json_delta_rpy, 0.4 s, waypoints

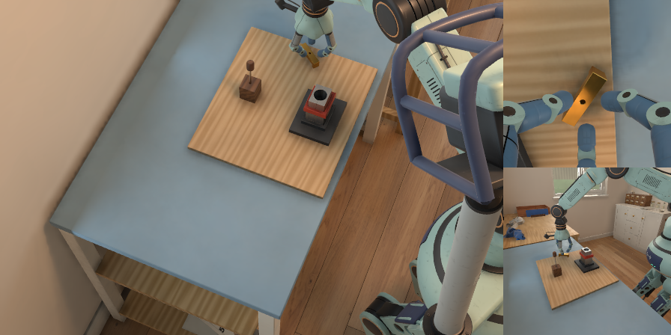R 591 -125 830, -1 0 -100, -22 -97 0, 31, tips 0 -24 147, 20 12 146, -21 11 147. Base. Camera -162 729 2392, 35 -30 -89, -68 -74 -2

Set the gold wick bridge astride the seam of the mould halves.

{"arm": {"position": {"x": -0.4, "y": -0.6, "z": -15.9}, "grip": 0.14, "thumb": {"thumb_x": 0.0, "thumb_y": 6.0, "thumb_z": 0.0}, "index": {"index_x": -4.0, "index_y": -3.0, "index_z": 0.0}, "middle": {"middle_x": 5.0, "middle_y": -2.0, "middle_z": 0.0}}}
